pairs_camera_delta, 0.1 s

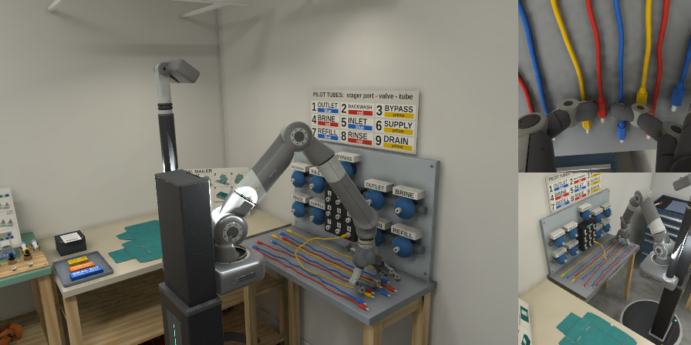R 411 438 1547, 10 97 22, 86 -19 47, 16, tips 0 -21 158, 30 123 158, 0 18 160, -30 124 157. Base. Camera 810, -4 -97 -23

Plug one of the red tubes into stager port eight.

position x=+14 y=-3 z=+10 rotation rx=+0.0 ry=-0.1 rz=-0.3 grip=-1 thumb thumb_x=+0 thumb_y=+0 thumb_z=+0 index index_x=+0 index_y=+2 index_z=-1 middle middle_x=+0 middle_y=+0 middle_z=+0 ring ring_x=+0 ring_y=+0 ring_z=+0 | base forward=+0 left=+0 turn_left=+0.0
